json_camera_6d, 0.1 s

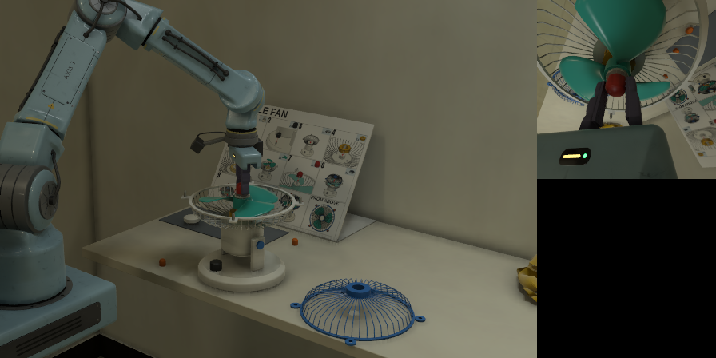R -58 10 1720, -2 95 30, -30 -30 91, 26. Camera 735, 2 -95 -30
{"arm": {"position": [-0.058, 0.010, 1.720], "rotation": [-0.952, 0.072, -0.297, -0.305, -0.295, 0.905], "gripper": 0.026}}

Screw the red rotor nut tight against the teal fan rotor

{"arm": {"position": [-0.052, 0.011, 1.721], "rotation": [-0.988, -0.067, 0.138, 0.152, -0.298, 0.942], "gripper": 0.000}}
